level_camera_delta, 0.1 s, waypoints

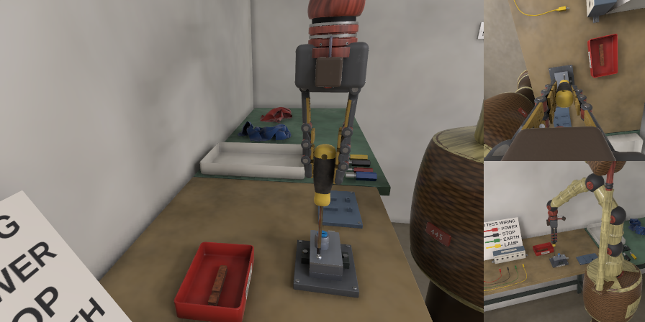R 122 183 439, 0 100 0, -95 0 32, 31. Camera 412, -2 36 93, 100 4 0

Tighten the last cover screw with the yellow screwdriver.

R500500500500441500470
